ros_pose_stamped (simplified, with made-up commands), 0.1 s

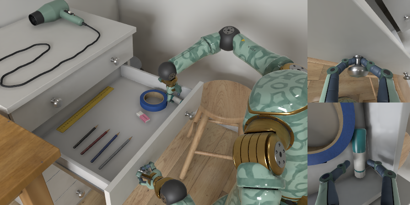R 493 -153 550, -6 -38 -92, -13 -91 38, 29, tips 0 -20 96, 0 19 97. L 406 217 553, 80 -37 -47, -2 -81 59, 6, tips 0 9 94, 0 -8 94. Camera 103 655 1263, 40 -66 -64, -85 -53 2
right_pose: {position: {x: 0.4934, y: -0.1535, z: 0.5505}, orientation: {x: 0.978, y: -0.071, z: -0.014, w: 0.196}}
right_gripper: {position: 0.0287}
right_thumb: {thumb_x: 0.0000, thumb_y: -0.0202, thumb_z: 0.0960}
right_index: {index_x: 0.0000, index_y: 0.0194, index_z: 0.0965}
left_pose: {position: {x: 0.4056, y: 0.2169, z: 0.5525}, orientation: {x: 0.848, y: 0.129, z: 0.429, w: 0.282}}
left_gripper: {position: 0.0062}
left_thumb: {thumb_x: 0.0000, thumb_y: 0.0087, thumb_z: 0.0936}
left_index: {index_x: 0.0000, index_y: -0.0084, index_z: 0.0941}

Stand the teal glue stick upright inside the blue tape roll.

right_pose: {position: {x: 0.4941, y: -0.1564, z: 0.5496}, orientation: {x: 0.980, y: -0.093, z: -0.016, w: 0.178}}
right_thumb: {thumb_x: 0.0000, thumb_y: -0.0203, thumb_z: 0.0960}
left_pose: {position: {x: 0.4052, y: 0.2164, z: 0.5522}, orientation: {x: 0.847, y: 0.127, z: 0.430, w: 0.285}}
left_gripper: {position: 0.0001}
left_thumb: {thumb_x: 0.0000, thumb_y: -0.0041, thumb_z: 0.0869}
left_index: {index_x: 0.0000, index_y: 0.0075, index_z: 0.0864}
